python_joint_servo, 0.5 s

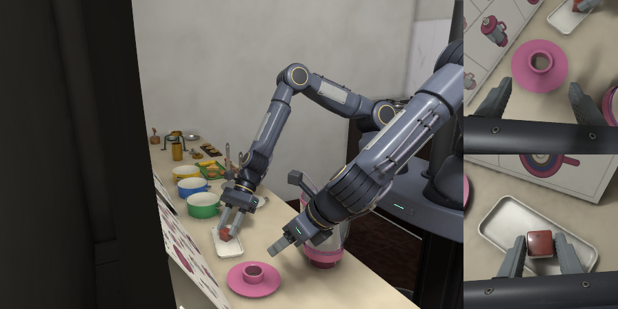R joints 2 62 1 83 84 3 59, 664 -106 36, 56 32 -76, 50 -87 0, 36. L joints 4 47 -11 80 39 45 78, 620 177 147, 31 -57 -76, -88 -48 0, 70. Torso joints 513. Base. Camera 937 769 572, -30 -90 -31, -94 33 -3
right.servo_j([0.035, 1.083, 0.016, 1.454, 1.467, 0.050, 1.026])
right.gripper.move(0.036)
left.servo_j([0.069, 0.816, -0.187, 1.393, 0.688, 0.783, 1.369])
left.gripper.move(0.070)
torso.move(0.513)
base.move(0.000, 0.000, 0.000)

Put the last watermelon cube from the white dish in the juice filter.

right.servo_j([0.012, 1.081, -0.013, 1.454, 1.461, 0.062, 1.059])
right.gripper.move(0.027)
